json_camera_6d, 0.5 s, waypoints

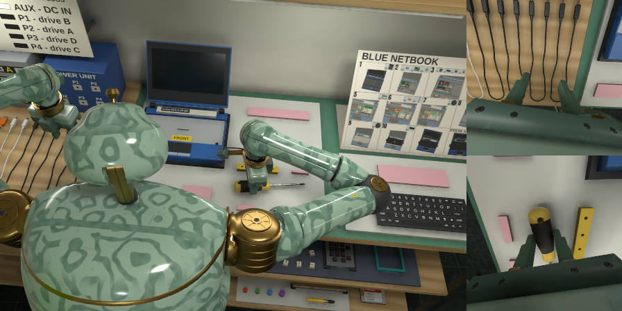R 53 81 1152, -3 59 80, -12 -80 59, 33. L -448 -51 1108, -2 55 84, 97 23 -12, 52. Base. Camera 1842, 3 -60 -80
{"right": {"position": [0.053, 0.081, 1.152], "rotation": [-0.992, 0.078, -0.099, -0.122, -0.800, 0.587], "gripper": 0.033}, "left": {"position": [-0.448, -0.051, 1.108], "rotation": [0.257, -0.804, 0.536, 0.966, 0.226, -0.123], "gripper": 0.052}, "base": [0.000, 0.000, 0.000]}

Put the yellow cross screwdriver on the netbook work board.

{"right": {"position": [0.054, 0.081, 1.151], "rotation": [-0.992, 0.078, -0.101, -0.123, -0.801, 0.586], "gripper": 0.051}, "left": {"position": [-0.448, -0.052, 1.108], "rotation": [0.257, -0.804, 0.536, 0.966, 0.227, -0.123], "gripper": 0.052}, "base": [0.000, 0.000, 0.000]}
